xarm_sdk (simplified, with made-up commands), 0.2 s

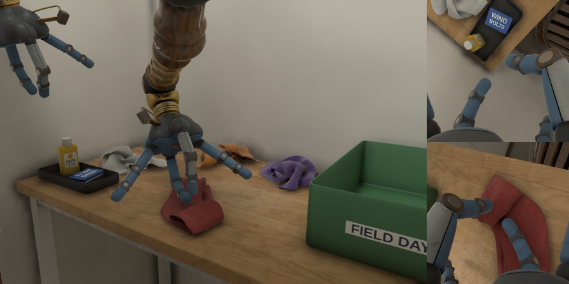R 388 -75 56, -38 -56 -74, 41 61 -67, 29, tips 0 -25 179, 144 0 159, 0 24 178, -146 0 157. L 320 301 256, 26 0 -97, -17 -98 -4, 41, tips 0 30 179, 146 0 158, 0 -30 179, -144 0 160. Base. Camera -181 -481 339, 83 50 -25, 52 -86 0
right.set_servo_cartesian([387.7, -74.8, 56.1, -137.8, -0.1, 145.9])
right.set_gripper_position(124)
right.move_thumb(0.0, -24.6, 178.5)
right.move_index(144.0, 0.0, 159.4)
right.move_middle(-0.3, 23.6, 178.3)
right.move_ring(-146.1, 0.0, 157.4)
left.set_servo_cartesian([319.8, 301.0, 256.5, -177.6, -14.7, -10.5])
left.set_gripper_position(177)
left.move_thumb(0.0, 30.0, 178.7)
left.move_index(145.8, 0.1, 157.5)
left.move_middle(-0.1, -30.2, 178.9)
left.move_ring(-143.6, 0.0, 159.7)
base.move(0.0, 0.0, 0.0)

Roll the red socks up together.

right.set_servo_cartesian([390.4, -71.3, 68.9, -142.0, 0.2, 145.9])
right.set_gripper_position(129)
right.move_thumb(0.0, -25.0, 178.5)
right.move_index(146.5, 0.0, 157.0)
right.move_middle(-0.3, 24.4, 178.3)
right.move_ring(-146.0, 0.0, 157.5)
left.set_servo_cartesian([319.8, 301.1, 256.5, -177.5, -14.7, -10.5])
left.set_gripper_position(176)
left.move_thumb(0.0, 30.2, 178.8)
left.move_index(145.8, 0.1, 157.6)
left.move_middle(-0.1, -30.4, 178.9)
left.move_ring(-146.9, 0.0, 156.5)
base.move(0.0, 0.2, 0.0)
